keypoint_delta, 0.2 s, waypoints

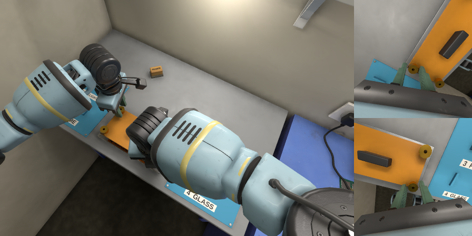R -39 566 155, -1 100 -1, 100 1 -1, 32. L -159 565 322, 1 100 0, -20 0 -98, 32. Base. Camera 624, 4 89 46, 100 -4 0

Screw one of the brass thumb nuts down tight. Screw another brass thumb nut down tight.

R500501501510499476490500521 L500501499523500506476500496 B500500500
